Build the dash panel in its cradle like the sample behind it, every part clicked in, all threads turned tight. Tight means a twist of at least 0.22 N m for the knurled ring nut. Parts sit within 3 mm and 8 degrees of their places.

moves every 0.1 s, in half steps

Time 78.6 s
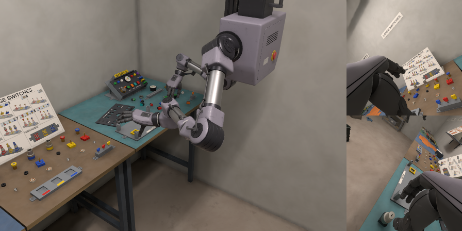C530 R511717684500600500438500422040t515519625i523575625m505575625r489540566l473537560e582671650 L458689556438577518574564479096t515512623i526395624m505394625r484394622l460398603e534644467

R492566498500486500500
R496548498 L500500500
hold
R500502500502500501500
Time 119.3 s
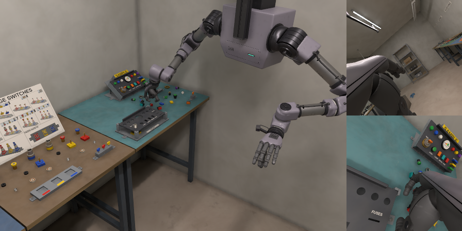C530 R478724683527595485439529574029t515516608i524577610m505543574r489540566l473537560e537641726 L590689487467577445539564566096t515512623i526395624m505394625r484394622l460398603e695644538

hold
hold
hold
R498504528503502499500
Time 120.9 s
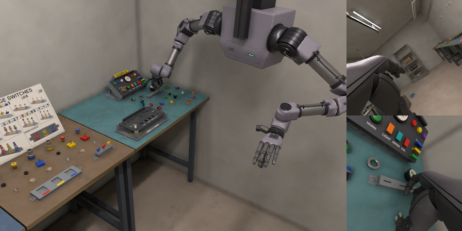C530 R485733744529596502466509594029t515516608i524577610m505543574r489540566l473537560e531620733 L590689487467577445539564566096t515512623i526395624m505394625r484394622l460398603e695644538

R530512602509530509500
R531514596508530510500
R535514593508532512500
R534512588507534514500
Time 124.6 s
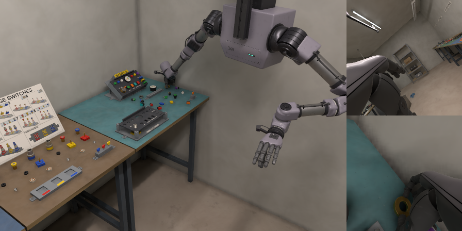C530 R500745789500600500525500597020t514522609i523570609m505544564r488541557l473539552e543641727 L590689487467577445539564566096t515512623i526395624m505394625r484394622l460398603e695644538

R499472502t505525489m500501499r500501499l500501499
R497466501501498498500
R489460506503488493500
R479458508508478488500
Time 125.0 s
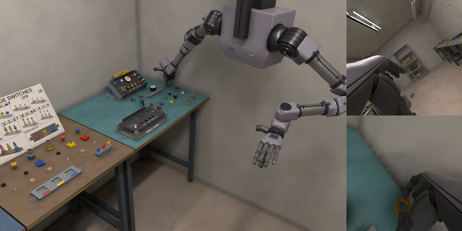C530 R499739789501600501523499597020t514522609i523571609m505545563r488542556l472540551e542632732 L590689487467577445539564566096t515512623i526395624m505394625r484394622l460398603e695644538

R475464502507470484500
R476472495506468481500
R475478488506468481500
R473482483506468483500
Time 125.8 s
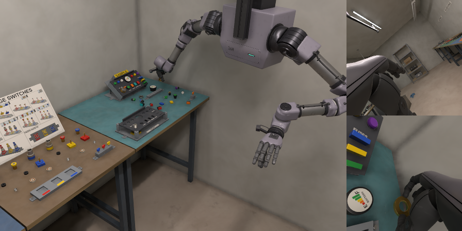C530 R488728784524596517472490596020t514522609i523571610m505545563r488542556l472540551e536622735 L590689487467577445539564566096t515512623i526395624m505394625r484394622l460398603e695644538

R461490456502466486500
R458492448502466486500
R456494438500464487500
R452496427498464490500
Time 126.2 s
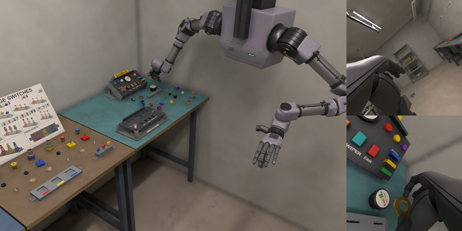C530 R479726773528592525447493585020t514522609i523571610m505545563r488542556l472540551e532619734 L590689487467577445539564566096t515512623i526395624m505394625r484394622l460398603e695644538

R451498416495464491500t506525489r500501500
R452500408494466493500
R456498405494468495500
R458496399491468496500
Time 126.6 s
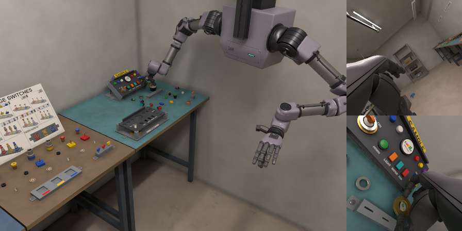C530 R469725753526592529427499568020t516522609i523571610m505545563r488543556l472540551e528619733 L590689487467577445539564566096t515512623i526395624m505394625r484394622l460398603e695644538

R465494403490470498500
R470494398489472499500
R475496396487474500500
R478498395486478502500
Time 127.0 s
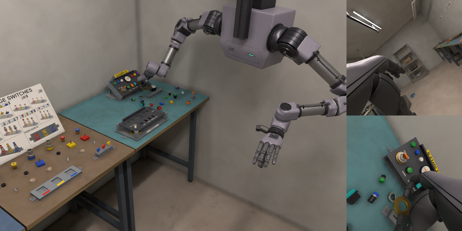C530 R463724734522593528415504553020t516522609i523571610m505545563r488543556l472540551e526619732 L590689487467577445539564566096t515512623i526395624m505394625r484394622l460398603e695644538

R482500395482482505500
R488500396481484507500
R493498396479486508500
R495498396479488508500
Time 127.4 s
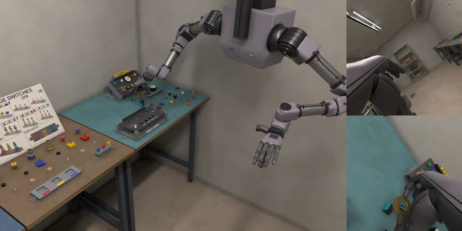C530 R459724711515597519409506540020t516522609i523571610m505545563r488543556l472540551e531628730 L590689487467577445539564566096t515512623i526395624m505394625r484394622l460398603e695644538

R497498395478490510500
R500498394480492511500
R499498396480494511500
R497498395479496512500
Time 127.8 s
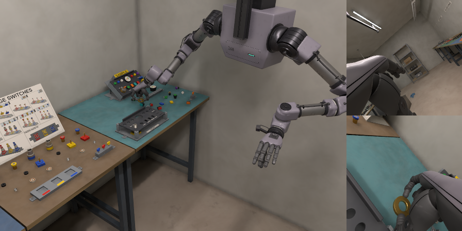C530 R458723688507600505406505533020t516522609i523571610m505545563r488543556l472540551e539644724 L590689487467577445539564566096t515512623i526395624m505394625r484394622l460398603e695644538

R497500395480498511500
R496502397481500509500
R494502394482500510500
R491504395485500509500
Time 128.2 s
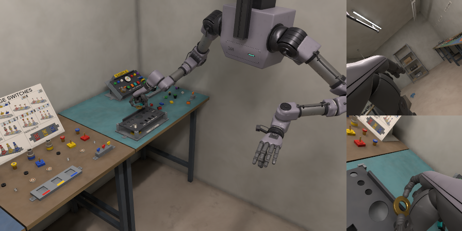C530 R457723662499599489405502531020t516522609i523571610m505545563r488543556l472540551e547662708 L590689487467577445539564566096t515512623i526395624m505394625r484394622l460398603e695644538

R491506395490500507500
R488506396t503525488i498477489
R490508397506496501500
R491512404513492500500
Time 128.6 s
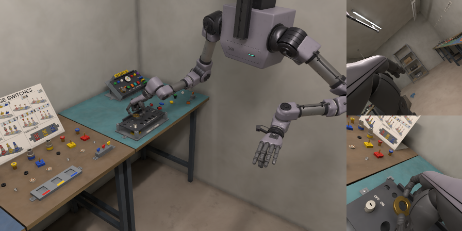C530 R455724642496599485405501531020t516522609i523571610m505545563r488543556l472540551e550677682 L590689487467577445539564566096t515512623i526395624m505394625r484394622l460398603e695644538

R499520420520490496500
R503522444521490492500i498475487
R504514471514494493500
R501506489505498498500
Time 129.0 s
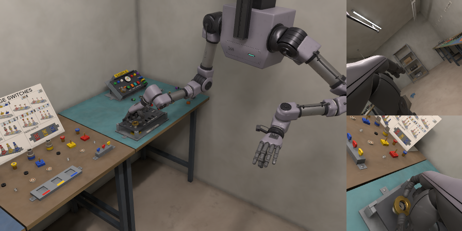C530 R455729626501600500403501524020t515523609i523572611m505545563r488543556l472540551e550680662 L590689487467577445539564566096t515512623i526395624m505394625r484394622l460398603e695644538

hold
R501500503
hold
R501500503498500504500
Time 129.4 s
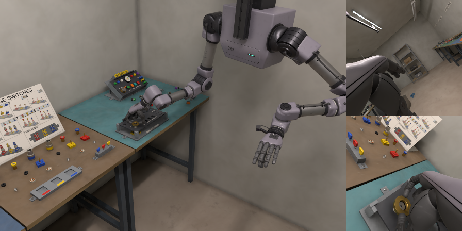C530 R455729626500600500403500524020t515523609i523572611m505545563r488543556l472540551e550680662 L590689487467577445539564566096t515512623i526395624m505394625r484394622l460398603e695644538

R501500503497498507500
hold
R499500502499500502500
R497502501
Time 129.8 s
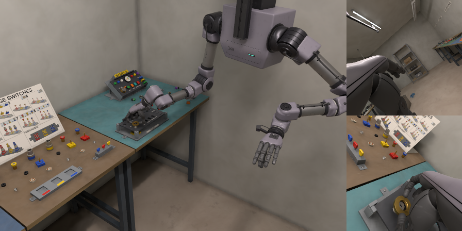C530 R455729627497600499403497523020t515523609i523572611m505545563r488543556l472540551e552680663 L590689487467577445539564566096t515512623i526395624m505394625r484394622l460398603e695644538

R500504500
R500506500
R500508500
hold
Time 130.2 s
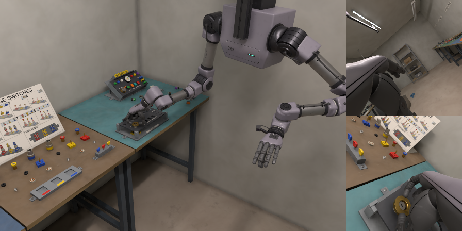C530 R455730627497600499403497523020t515523609i523572611m505545563r488543556l472540551e552680663 L590689487467577445539564566096t515512623i526395624m505394625r484394622l460398603e695644538

hold
hold
R500506500
R500512500
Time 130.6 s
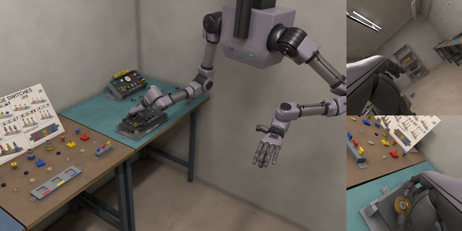C530 R455731627497600499403497523020t515523609i523572611m505545563r488543556l472540551e552680663 L590689487467577445539564566096t515512623i526395624m505394625r484394622l460398603e695644538

R500512500
R500512500
hold
R500504500t503518493i499480490
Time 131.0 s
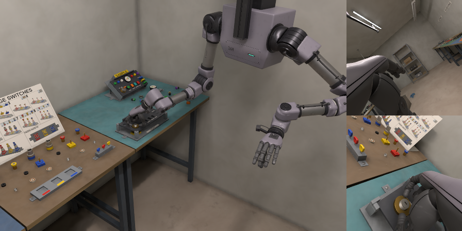C530 R455733627497600499403497523020t515523609i523572611m505545563r488543556l472540551e552680663 L590689487467577445539564566096t515512623i526395624m505394625r484394622l460398603e695644538

Rt501506498i500493497
Rt500499500i500500501
R500500500i500501500
Rt500499500i500502500
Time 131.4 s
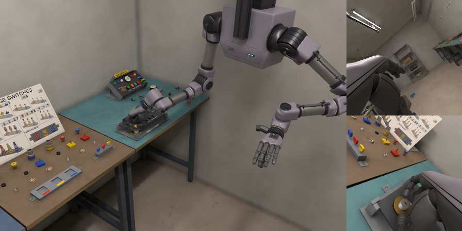C530 R455733627497600499403497523021t515522609i523572611m505545563r488543556l472540551e552680663 L590689487467577445539564566096t515512623i526395624m505394625r484394622l460398603e695644538

Rt500499500
Rt500496501i500504500
Rt500494500i500506500m500499503r500499503l500499502
Ri500504499m500499507r500498506l501498505
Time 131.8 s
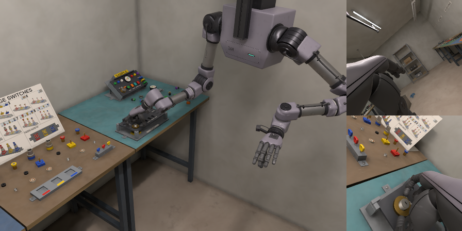C530 R455733627497600499403497523028t515518609i524578611m505544564r488543558l472539552e552680663 L590689487467577445539564566096t515512623i526395624m505394625r484394622l460398603e695644538

Ri500501499m500498507r500497507l501498507
Rm500500506r500498506
Rm500500505r500499504l500500504
hold
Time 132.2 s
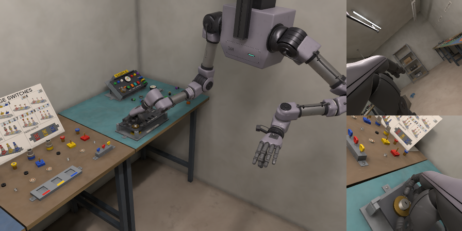C530 R455733627497600499403497523029t515516609i524578610m505543573r489540565l473538559e552680663 L590689487467577445539564566096t515512623i526395624m505394625r484394622l460398603e695644538

hold
R500492500
R500486500
R500484500
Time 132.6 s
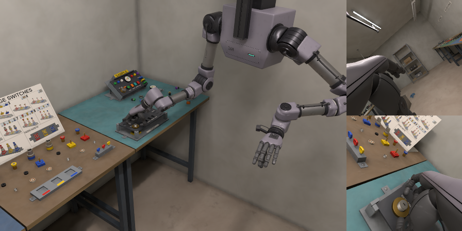C530 R455732627497600499403497523029t515516609i524578610m505543574r489540565l473538559e552680663 L590689487467577445539564566096t515512623i526395624m505394625r484394622l460398603e695644538

R501484503500502500500i500499500
R499478517500514500500
R499476535500528500500
R500478548500534500500
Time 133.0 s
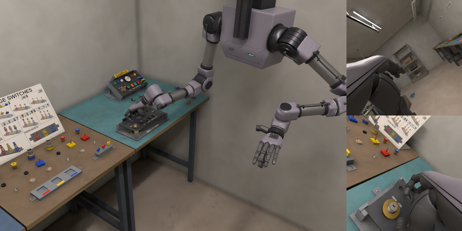C530 R455727632497600499407497537029t515516609i524577610m505543574r489540565l473538559e551680665 L590689487467577445539564566096t515512623i526395624m505394625r484394622l460398603e695644538

R499484559503536499500
R498490572503536499500
R499490585501538498500
R499492598501538498500
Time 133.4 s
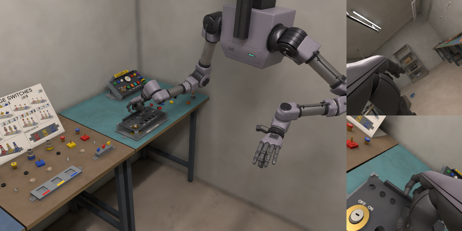C530 R455724649497600500421498561029t515516609i524577610m505543574r489540565l473538559e548678673 L590689487467577445539564566096t515512623i526395624m505394625r484394622l460398603e695644538

R498494605500534500500
R497496607500532500500
R498496609501532498500
R498498605501530498500
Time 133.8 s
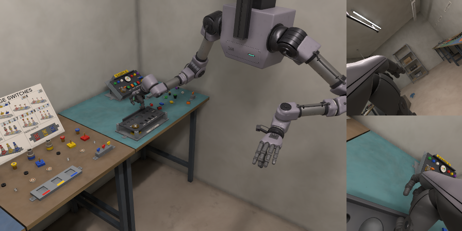C530 R454724672498600500438499578029t515516609i524577610m505543574r489540565l473538559e543671692 L590689487467577445539564566096t515512623i526395624m505394625r484394622l460398603e695644538

R499498607501532498500
R499498607501532498500
R498498609500530500500
R498500609500530500500
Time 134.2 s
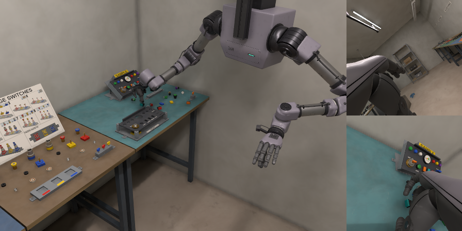C530 R454724695498600500457499590029t515516609i524577610m505543574r489540565l473538559e537658710 L590689487467577445539564566096t515512623i526395624m505394625r484394622l460398603e695643538

R499502607501530498500
R498504605501532498500
R500506606500532500500
R498510605500532500500
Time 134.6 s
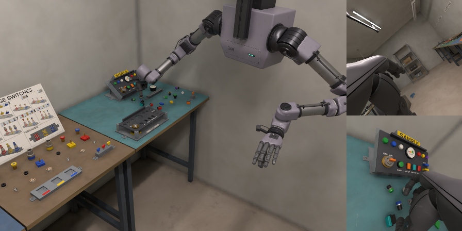C530 R454725718499600500480499598029t515516609i524577610m505543574r489540565l473538559e531644720 L590689487467577445539564566096t515512623i526395624m505394625r484394622l460398603e695644538

R499514603501534498500
R499520590500536500500
R498524581500538500500
R501528566500538500500
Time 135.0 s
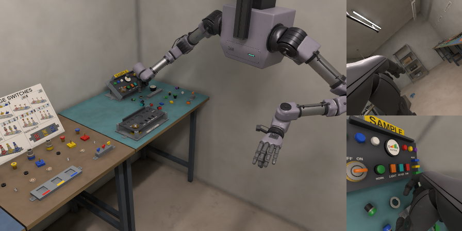C530 R453730738500600500508500600029t515516609i524577610m505543574r489540565l473538559e526643719 L590689487467577445539564566096t515512623i526395624m505394625r484394622l460398603e695644538

R499532555500536500500
R500542538501528498500
R503548523501520498500
R501532507502510501500
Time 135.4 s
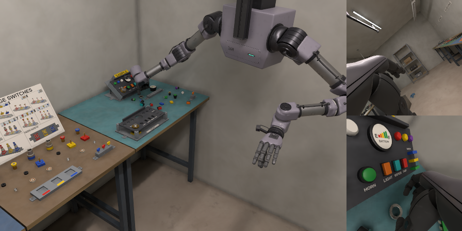C530 R453738745500600499527501596029t515516609i524577610m505543574r489540565l473538559e520652706 L590689487467577445539564566096t515512623i526395624m505394625r484394622l460398603e695644538

hold
hold
R501500498
hold
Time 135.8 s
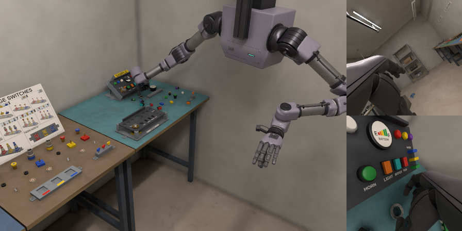C530 R453739745500600500527500596029t515516609i524577610m505543574r489540565l473538559e519654704 L590689487467577445539564566096t515512623i526395624m505394625r484394622l460398603e695644538

hold
R501514498
R503528497499500497500
R503532497
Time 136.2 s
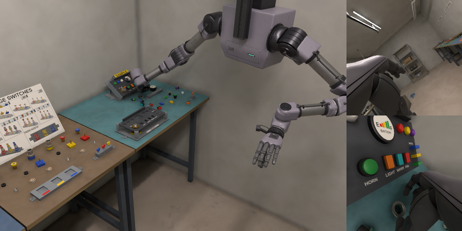C530 R454743745501600499527500596029t515516609i524577610m505543574r489540565l473538559e518655701 L590689487467577445539564566096t515512623i526395624m505394625r484394622l460398603e695644538

R501526498t500504500i500498500
R500520500t500507500i499495500
R500514500
Ri499495500
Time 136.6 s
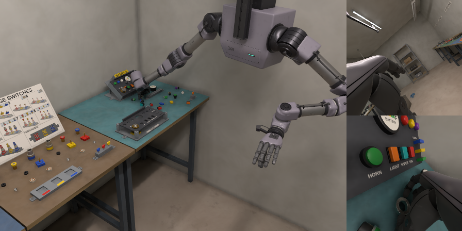C530 R454746745501600500527500596020t515522609i523572610m505543574r489540565l473538559e514657694 L590689487467577445539564566096t515512623i526395624m505394625r484394622l460398603e695644538

R500502500t501504499i500495498l500500499
Rt500498500i500499500l500499500
hold
Rt500506498i499491497m500500499r500500499l500500499
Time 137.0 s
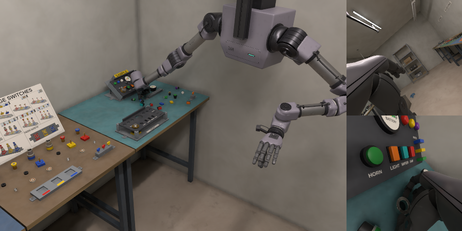C530 R454746745501600500527500596020t515521609i523570610m505543574r489540565l473537559e514657693 L590689487467577445539564566096t515512623i526395624m505394625r484394622l460398603e695644538

Rt502518494i499482491m500500497r500500497l500500498
Rt503524490i498477487l500500497
Rt503523491i498479489m500500497r500500497
Rt503524490i498478488m500500497r500500497l500500498
